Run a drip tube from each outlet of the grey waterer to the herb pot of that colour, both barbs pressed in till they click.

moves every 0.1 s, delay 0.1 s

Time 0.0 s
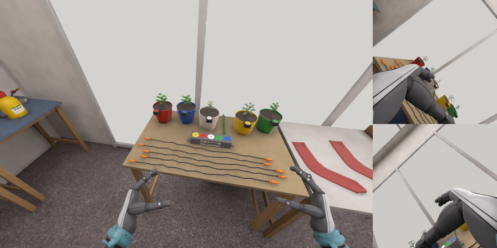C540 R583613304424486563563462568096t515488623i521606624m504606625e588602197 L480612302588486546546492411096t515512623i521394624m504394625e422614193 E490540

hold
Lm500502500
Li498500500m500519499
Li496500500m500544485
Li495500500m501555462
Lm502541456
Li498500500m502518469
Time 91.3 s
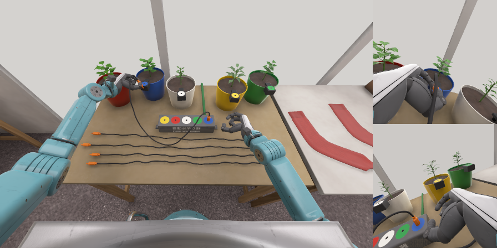C554 R542627341426549546554501584016t517525606i517568608m506543574e586612229 L448611385581550531534502406001t525465606i518443608m507455563e411593275 E500554

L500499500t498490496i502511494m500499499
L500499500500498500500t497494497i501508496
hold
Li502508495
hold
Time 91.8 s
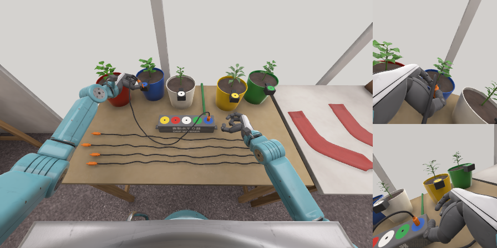C554 R542627341426549546554501584016t517525606i517568608m506543574e586612229 L448611385579550535540502408003t524466607i518443608m507454562e410594274 E500554

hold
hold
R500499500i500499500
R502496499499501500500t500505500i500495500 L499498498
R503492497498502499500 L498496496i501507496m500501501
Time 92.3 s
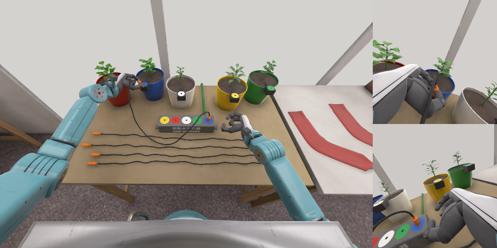C554 R542627341426549546554501584015t517525606i517568608m506543574e586612229 L448611385579550535540502408003t523467606i519442608m507454562e410594274 E500554

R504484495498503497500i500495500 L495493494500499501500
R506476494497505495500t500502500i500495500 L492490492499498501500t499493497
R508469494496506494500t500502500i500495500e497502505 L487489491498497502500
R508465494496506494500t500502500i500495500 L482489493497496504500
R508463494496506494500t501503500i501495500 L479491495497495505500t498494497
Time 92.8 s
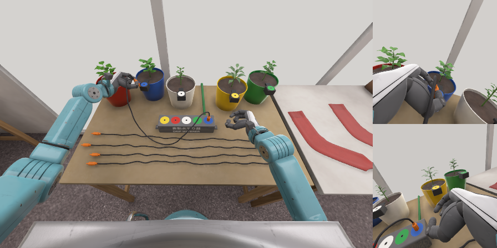C554 R545619339432555548559502581007t517530606i518561608m506543574e584613229 L445607382578551536542501409003t523466606i519442608m507455563e406594271 E500554

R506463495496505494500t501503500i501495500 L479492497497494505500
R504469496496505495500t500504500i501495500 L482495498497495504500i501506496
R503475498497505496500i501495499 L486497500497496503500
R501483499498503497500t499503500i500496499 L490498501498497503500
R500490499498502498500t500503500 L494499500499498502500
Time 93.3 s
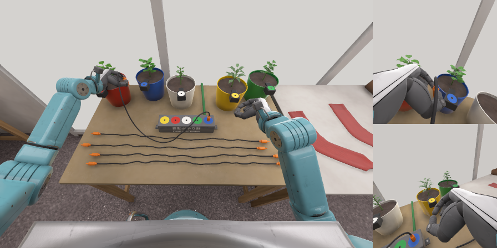C554 R549600337444565551568500574000t518535606i519553608m506543574e582613239 L434603380569560540550500414003t522467606i519442608m507455563e402592269 E500554

R501496500t500503500i500499500 L497500500
R500498500500500499500t500504500
R500500500t500505500 L500500500
Rt500502500
Rt500502498i500497498m500500499
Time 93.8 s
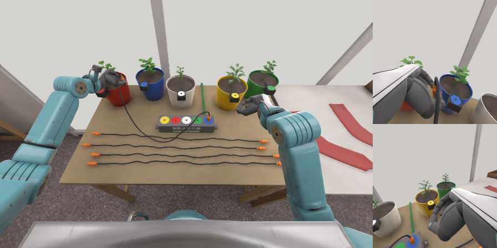C554 R549597336446567551569500573000t517540607i519552608m506543574e581612242 L432603380568561541552500414003t522467606i519442608m507455563e402592269 E500554

Rm500500497 L502500500
Rt501502498 L504500500 B500502501
Rm500500497 L506500500 B500504502
Rm500500497 L506500500 B501505502
L508500500 B501506502
L512500500 B502507503
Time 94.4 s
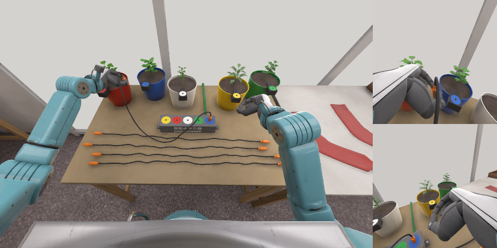C554 R549597336446567551569500573000t518540606i519551607m507543570e582612242 L435603381568561541552500414003t522467606i519442608m507455563e403592270 E500554

Rt500502499i500498499 L513500500500501500500 B502508504
L514501500 B502509504
Rt500501499i500499499 L516500500500501500500 B502510504
L518500499 B502511504
L519500499500501500500 B503512505
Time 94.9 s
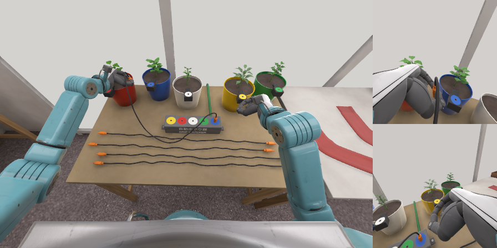C554 R549597336446567551569500573000t517539606i519551607m507543569e582612242 L442603380568561540551500414003t522467606i519442608m507455563e406594271 E500554

L520500499500502500500 B503513506
L521500500 B503514506
L523500499500501500500 B503514506
L524500499500501500500 B503515506
L524500499500502500500 B503516506
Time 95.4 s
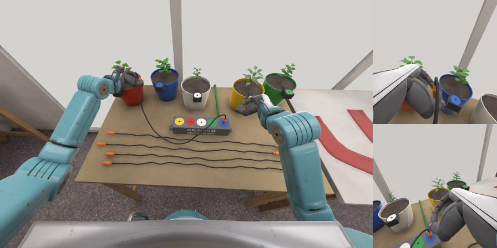C554 R549597336446567551569500573000t517539606i519551607m507543569e582612242 L453603380569561539549500413003t522467606i519442608m507455563e412596272 E500554

L524499499 B503516507
L524499498500501500500 B503516507
L526500498500502500500e511501504 B503516507
L526500498e511500505 B504516507
L524500498500501500500 B504516507
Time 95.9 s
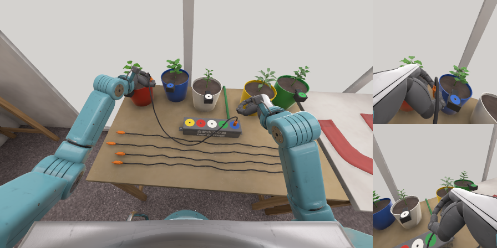C554 R549597336446567551569500573000t517539606i519551607m507543569e581612242 L466603379570561537546500411003t522467606i519442608m507455563e419597274 E500554

L525500498500502500500 B503515506
L524500498 B503515506
L524500497 B503515506
L522501498499501500500 B503515506
L521500498 B503514506
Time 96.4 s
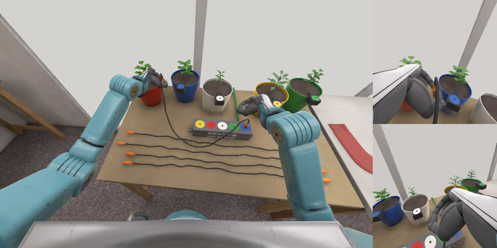C554 R549597336446567551569500573000t517539606i519551607m507543569e581612242 L479603378571561535544500410003t522467606i519442608m507455563e426598276 E500554

L521499498500502500500 B503513506
L520500498 B503512506
L518500498 B502512505
L516500498500501500500 B502511504
L515499498 B502509504
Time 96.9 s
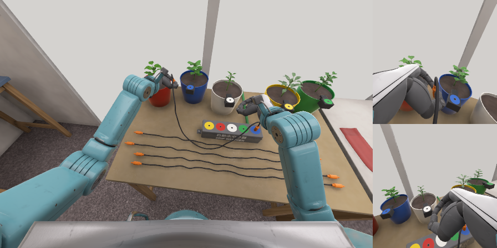C554 R549597336446567551569500573000t517539606i519551607m507543569e581612242 L490603377571562533542500409003t522467606i519442608m507455563e433599277 E500554

L514500499 B502508504
L512500498500501500500 B502507503
L509500498 B501506502
L507500499 B501505502
L506500499 B501504502
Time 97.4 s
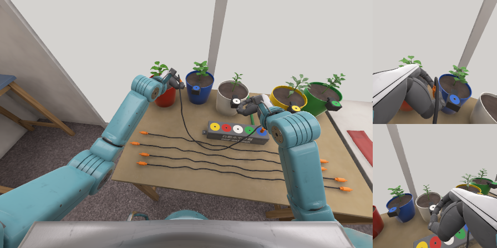C554 R549597336446567551569500573000t517539606i519551607m507543569e582612242 L497603376572562532541500409003t522467606i519442608m507455563e437599278 E500554

L504500500
B500501500
hold
hold
hold
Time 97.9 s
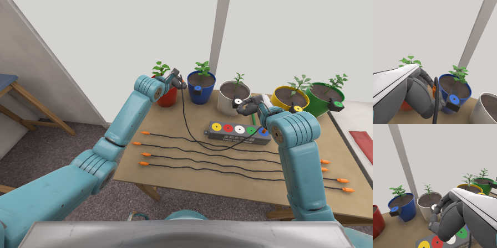C554 R549597336446567551569500573000t517539606i519551607m507543569e581612242 L498603376572562532541500409003t522467606i519442608m507455563e438599278 E500554

R499501506
R496503514
R491506526
R487508537
R483510547e485493534
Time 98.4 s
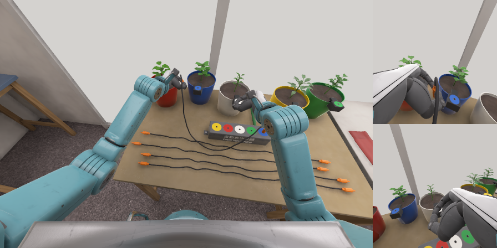C554 R546599344446567551569500573000t517539606i519551607m507543569e579612247 L498603376572562532541500409003t522467606i519442608m507455563e438599278 E500554

R479512552e493487540
R479513555e497482542
R480513556e496479542
R482513556e495475543
R484513556e496471543 L501500500
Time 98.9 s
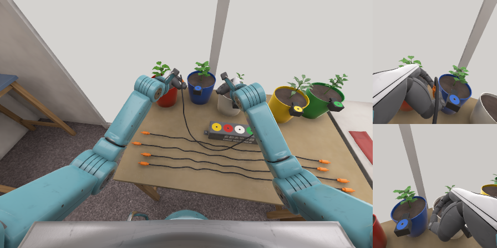C554 R536606373446567551569500573000t517539606i519551607m507543569e575605267 L498603376572562532541500409003t522467606i519442608m507455563e438599278 E500554

R491514554e493469539 L503499501
R497514549e487472533 L507499503499500502500e500493508
R502513539 L514499506498500504500e502487515
R504513529 L519499509497500505500e507482519
R505511518 L522499510496500505500e511480520
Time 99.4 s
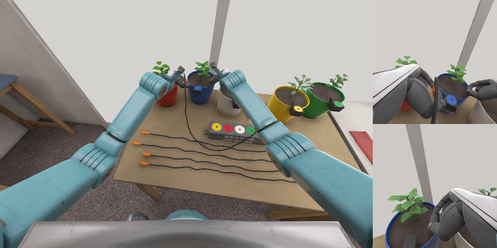C554 R533613397446567551569500573000t517539606i519551607m507543569e569590286 L503603377570565531541500409003t522467606i519442608m507455563e439596281 E500554

R504510509 L522500510497500505500e516481517
R502510503500499500500 L521503509497500505500e519483513
R500510500 L521505508497501504500e518482512
R500510499500500500500 L516508507498500503500e513486510
R500509500 L510510505499500502500t500493497i501507497e507490506
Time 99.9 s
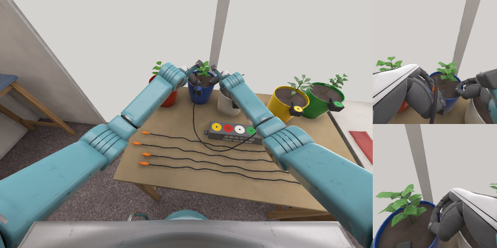C554 R534618401446567550568500574000t517539606i519551607m507543569e567587289 L513605382565572527540498409003t522467606i519442608m507455563e447586290 E500554

R500508500 L505508502e502495503
R500510499i500499500 L501505501e499497502
L500504501e498499501
R500510499
L500501501
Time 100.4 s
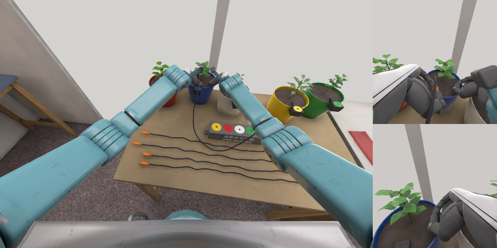C554 R534619402446566551568499573000t517539606i520550606m507543569e566587290 L515608383563573526540498409003t522467606i518442608m507455563e449583292 E500554

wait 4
L500501502
Ri500500501 L500501503
hold
Rt500501499
hold
Rt501504498i501497499 L501501501500500501500t500492496
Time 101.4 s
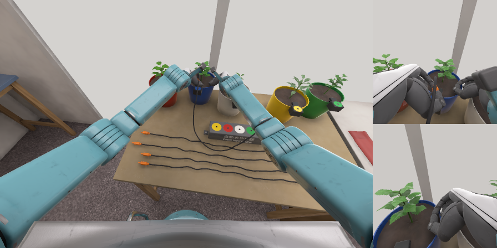C554 R534619402446567552568498573000t517539606i520550607m507543569e566587290 L515608384563573526540498409003t522467606i518442608m507455563e449583292 E500554

Rt502511494i502492495m500501499 L502502501504499504500i501508496e499499501
Rt502516491i502488492m500501498 L502504501507499506500t500490496i501509496
Rt502515491m500500497 L501505501505500505500t500491496e497500501
Rm500500497 L501506501502500501500e498500501
Rt503515491i503487491m500500497 L500506502502500498500
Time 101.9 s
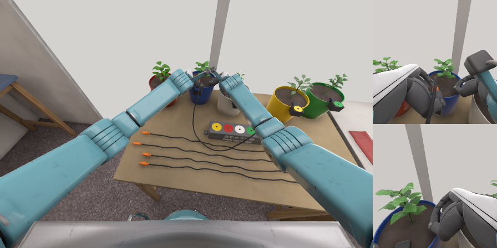C554 R534619402446567551568498573000t517540605i520550607m507544566e566587290 L516610384558575532541507409002t522466606i518442609m507455563e449583292 E500554

Rm500501498 L500506501503501496500
Rm500501498 L500507501504508494500t500491496i502509495
L500508501505515493500t500489495i502511494
R501510498t502513492i502489492m500501498 L500508501504519494500t501487494i503513493
Rt501508495i501493495m500501497 L500508501503518496500t500486493i503514492
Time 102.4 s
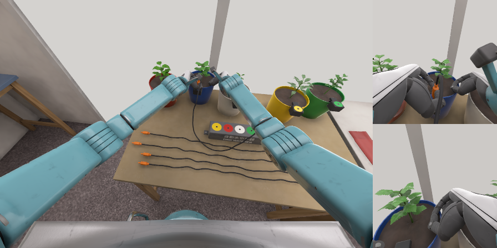C554 R534619402446567551568498574000t517540606i520550607m507545563e566587290 L516611384569567528528511405002t523466606i518442608m507455563e444584292 E500554

Rt501503498i501497498 L499507501502511497500t500485492i503516490
Rm500500499 Lt500484492i502518489
Rt501509495i501492495m500499502 L500506501499501500500t500484492i504517490
Rt502514491i502488492m500499503
hold
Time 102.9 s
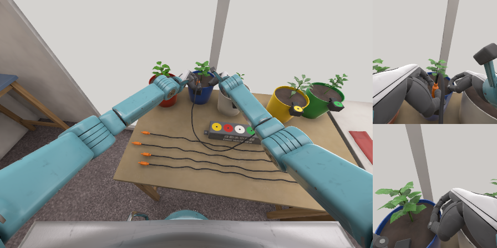C554 R533619402445566551568499574000t518540605i520550606m507545561e566587290 L516611385575563520515513402001t524464605i518442608m507455563e440581294 E500554

Rt503515491i503487491m500500501
L501506499499501501500t499484491i504518488
L501508499500505501500t499483491i504519488
L501510499501510500500
L499511499502511500500
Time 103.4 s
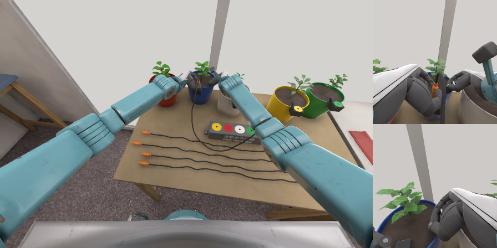C554 R533619402446567551568498574000t518540605i520550607m507545563e566587290 L517611384575563517510514401000t524464605i518442608m507455563e439580295 E500554

Rt502513492i502489492m500501499 L498511500501503501500
Rt501508495i501493495m500501497 L500510499500494501500
Rt501503498i501497499 L501510498500490501500
Rt500499500i500501501 L501511498500487501500
Rt500506496i500495497m500499503 L500511499500483501500
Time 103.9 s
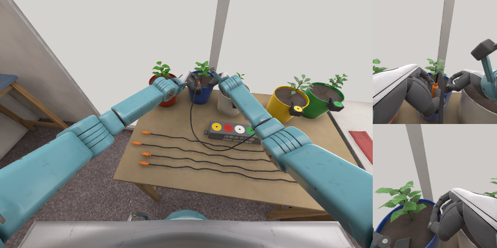C554 R533620401446567551568499574000t518540605i521550606m507546560e566587290 L517612384575563521513517402000t525464605i519442608m507455563e439581294 E500554

Rt501512492i501490493m500499504 L500511499499480501500e524525479
Rt502515491i502488491m500499503 L499510499499480500500e524518482
Ri502488492 L499510499499484500500e518511488
Rm500500499 Le510506494
Li504520487
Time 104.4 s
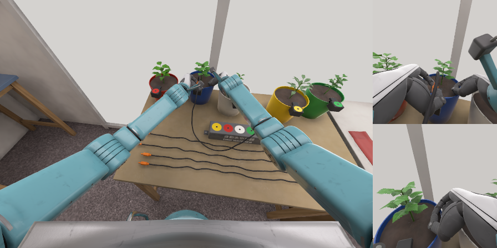C554 R533620402445567551567499574000t517540605i520550606m507545564e566587290 L516613385566563542540518410000t525464605i519442608m507455563e449591286 E500554

hold
Rt503515491
L500511500499504501500
L500513501499512501500
Rt502512493i502490493m500501498 L500514501500517501500
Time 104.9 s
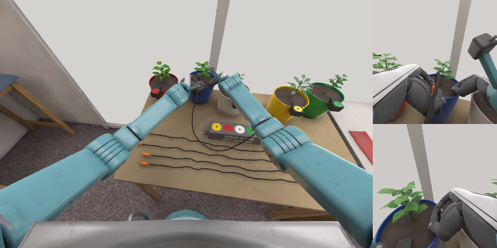C554 R533619402446567551567499574000t517540605i520550607m507545563e566587290 L516613385567563540536519409000t525464605i518442608m507455563e448591286 E500554

Rt501508496i501494496m500501497 L499514500500519501500
Rt501503498i501498499 L500514500499518501500
Rt500504498i500497498m499500500 L501515499499515501500t495483491
Rt501510494i501492494m500499503 L502515498499513501500
Rt502515491i502488491 L498514501498509501500
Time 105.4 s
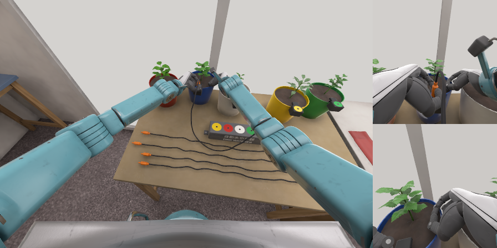C554 R533620401446567551568499574000t518540606i520550607m506546561e566587290 L517613384576562519507521402000t525463604i518442607m507455563e439580295 E500554

L496514502
Ri503487491
hold
hold
L504514496499497501500
L500514497499492501500
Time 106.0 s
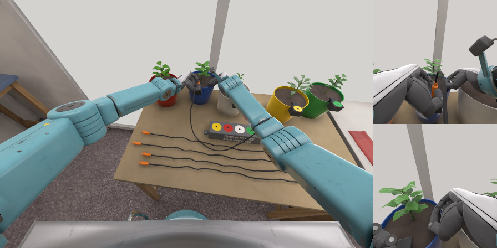C554 R533620402446567551567499574000t517540606i520550607m507545563e566587290 L517613385577562514501521402000t524463604i518442607m507455563e438572299 E500554

L497515499499489501500
L496516500499486501500
L497516499499483501500
L497516499498481501500e526528476
L496516500498479501500e525520480
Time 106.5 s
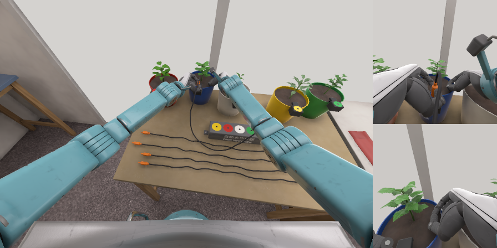C554 R533620401446567551567499574000t517540606i520549607m507545563e566587290 L517613384573562530520522405000t524463604i518441608m507455563e443588289 E500554

L496516500498479501500e524513484
Rt502512493i502490493m500501498 L497516499498479501500e523508488
Rt501507496i501495496m500501497 L497516500498483501500e519504492
Rt500503498i500499499 L497516500498490501500e510502495
Rt501507496i501496497m500500501
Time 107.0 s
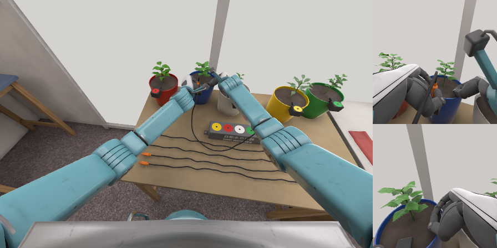C554 R533620401446567551568499574000t517540606i520549607m507546561e566587290 L516613385559562551550522416000t524463604i518442608m507455563e454593283 E500554

Rt502513493i502491493m500499503
Rt502515491i502488491
Rt502515491m500500501 L497511501496502500500
Rt502515491 L497508501493510498500e479493511
R503506500 L497506501491513496500t498490495i502512494e474489515
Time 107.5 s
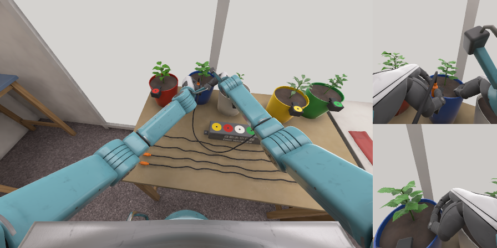C554 R533620401446567551568499574000t518540605i520549607m507545563e566587290 L516614385559562551551520417000t524463604i518442608m507455563e454593283 E500554

R502504500 L497504501492508497500t500499499i500502499e483492510
R502502500 L498503500494502498500t500500499i500499500
R501500500 L499501500496500499500t500500499
R500497500 L497499500498500499500t500501500i500498500
R500493499 L493498498t500502500i500498500
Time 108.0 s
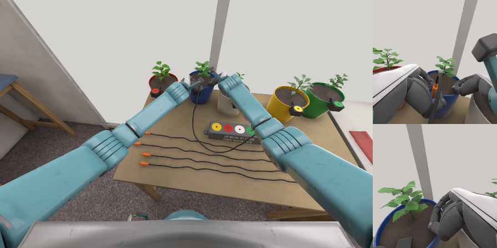C554 R533619401446567550568500573000t517540606i520550607m507545563e566587289 L516613384567564537542509410003t524466605i518440608m507455563e447589287 E500554

R500488495t502513492i502489492 L487495495t497508500i499491499m500501504
R498482487t501505496i500498496m500499504 L480492491t496509500i499492500m500502507
R497481480t501494500i499510500m500499506 L475489489t495506501i499495500m500502507
R497484474t500489502i498514501m500499506 L473489488t496501501m500500506
R496488474t500489503m499499507e515511486 L475490489m500499505
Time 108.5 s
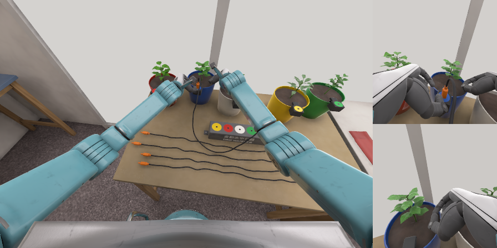C554 R532612396446567551568500573000t518540605i519552606m507544566e569590286 L508610380567564537542508410015t520475606i517432608m507457569e438592285 E500554

R497492478t500493501i499507501e513508489 L480492491499500500500
R497496483m500499503e508506492 L485494493
R498498489m500500502 L490496496
R499499494 L494498498
R500500498
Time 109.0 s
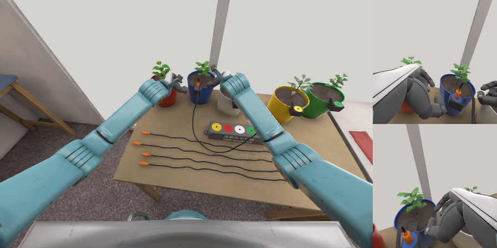C554 R531608385446567551568500573010t518529606i518565608m506543573e574595281 L498606376567564537542508410015t517474607i517432608m507456574e428593282 E500554

hold
L500500500
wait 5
L500500499
hold
hold
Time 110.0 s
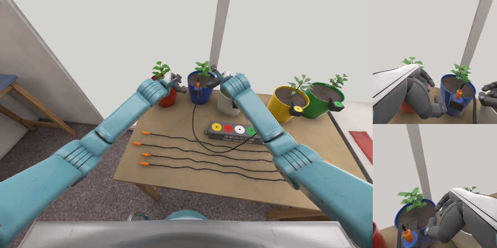C554 R531608385446567550568500573010t518529606i518565608m506543574e575595280 L497605375567564537542508410015t517474607i517432608m507456574e428593282 E500554

hold
R500498494499499497500 L494498497499501503500t500499500i500501500e492495502
R500496486497497493500 L487495493498502508500t500495498i501506498m500500499e484492503
R504492475495494486500 L474492486497503515500t500498500i500502500m500500501e475488504
R510490465492491480500 L463492478495504521500t500496498i501505498m499500500e467485502
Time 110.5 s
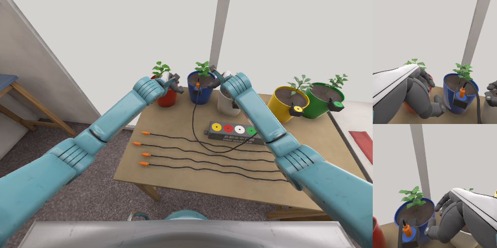C554 R531607381449572547566497575010t518529606i518565608m506543574e576595280 L493604373562570534540509409011t517472606i518435607m507456573e425592283 E500554

R520488458491490477500 L453493472493504524500t501489496i502510495m500500497e460481498
R528490454490490476500 L446494467493505525500t500501500i500501500m499500500e457480494
R535492455490490476500 L443496465493505525500t500503502i499497502m500500501e456480490
R539494457490490476500 L443497465493505525500i499494503e459479487
R542495460490490476500 L443498466493505525500e462478485
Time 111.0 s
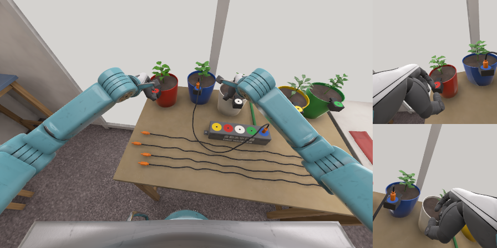C554 R546602358478594528548486587010t518529606i518565608m506543574e592591277 L465602357528593522527514405008t518470606i518437607m506456574e404583281 E500554

R544496462490490476500 L443499465493504525500e464478483
R546498464490490476500 L443501465492504525500e466478480
R547499465490490476500 L443501466492505525500e468477477
R548501465490490476500 L443502466493505525500e469477474
R548503467490490476500 L442504466493504525500
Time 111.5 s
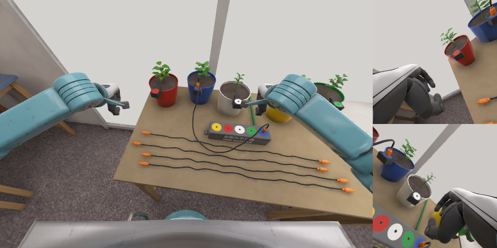C554 R571601337518598511524485596010t518529606i518565608m506543574e611582269 L433602338486598510513512402010t518471606i518435607m506456574e385571270 E500554

R548505469490491477500 L442505467493504525500
R547506471491491477500 L444506469493504524500
R541508476491491478500 L452506474493504523500
R533509483492492480500 L462507481494504521500
R522509491494495486500 L474507490496503515500
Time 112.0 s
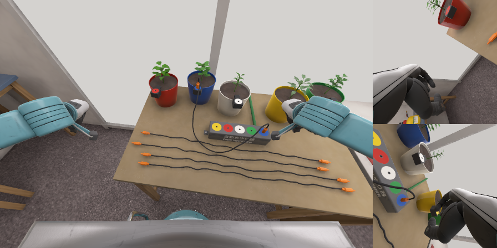C554 R596604322555583502503495600010t518529606i518565608m506543574e627569254 L404604322445584502502503400010t518471606i518435607m506456574e372560254 E500554

R513507496496497491500 L484506495497501509500
R505504498 L493503498
L498502500500500502500
R500500500500500500500
L500500500500500500500
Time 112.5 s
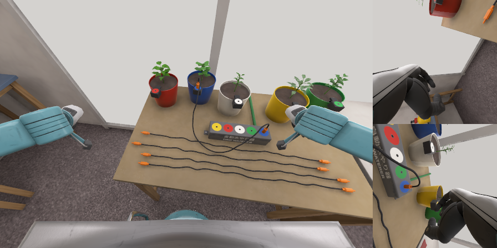C554 R601606320564577501498500600010t518529606i518565608m506543574e629566251 L397606320435576500500500400010t518471606i518435607m506456574e371559251 E500554

hold
hold
B500499500
B498492496
B495479491
B492465485
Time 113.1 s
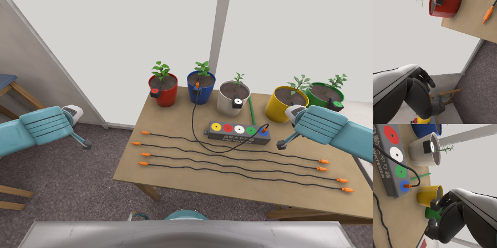C554 R602606320565576501498500600010t518529606i518565608m506543574e630566251 L398606319436577500500500400010t518471606i518435607m506456574e371559251 E500554

B490454480
B488447476
B487444475
B487447476
B489453479
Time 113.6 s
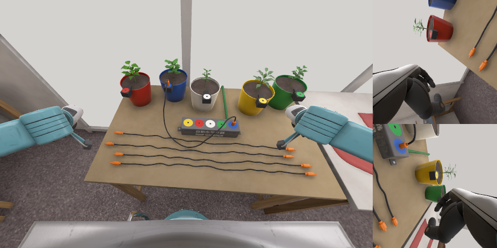C554 R601606320564577501498500600010t518529606i518565608m506543574e629566251 L397606319436577500500500400010t518471606i518435607m506456574e371559251 E500554

B491464484
B495477490
B498491496
hold
hold
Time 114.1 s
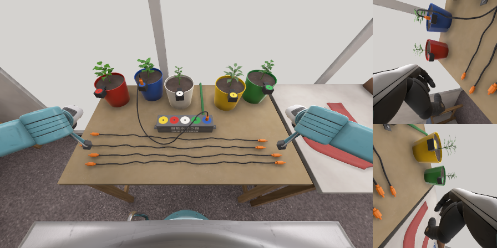C554 R601606320564577501498500600010t518529606i518565608m506543574e628566251 L397606320435576500500500400010t518471606i518435607m506456574e370559251 E500554

hold
hold
hold
hold
R499501495 L502502495
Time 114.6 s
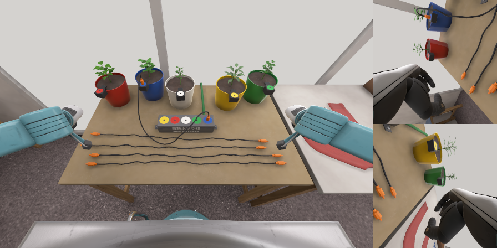C554 R601606320564577501498500600010t518529606i518565608m506543574e629566251 L397606319436576500500500400010t518471606i518435607m506456574e370559251 E500554

R498506489 L505506490
R497521481 L507520482500501500500
R497536475500501500500 L508535476
R499546473 L506546473500501500500
R501549475 L503550474500501500500
